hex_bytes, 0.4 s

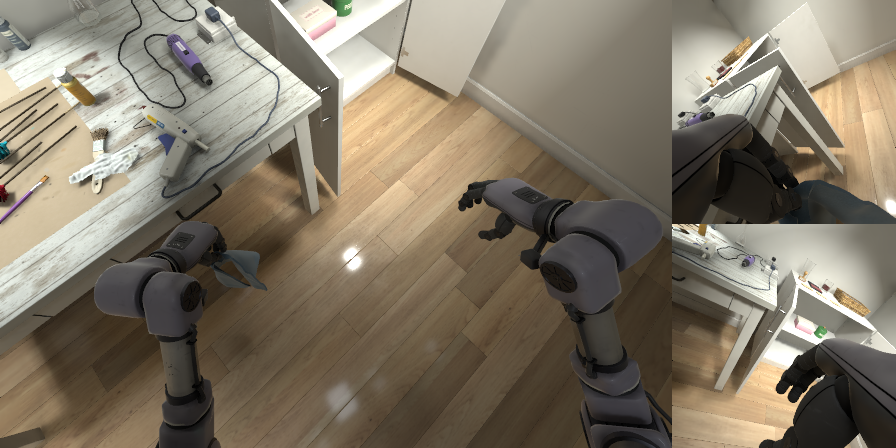R 271 548 223, -11 99 4, -41 -8 91, 48, tips 15 15 124, 23 78 125, 5 78 125, -14 78 122, -35 79 109. L -256 638 186, 2 100 9, -24 9 -97, 0, tips 17 -37 125, 21 -53 126, 5 -49 127, -11 -47 122, -28 -48 110. Base. Camera 1419, 0 93 36, 100 0 0

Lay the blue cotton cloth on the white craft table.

800800800800800800803800800800800800800800800800800800800800800800800800800800800800FFF80080080080080080080080080080080080080080080060693C8CF
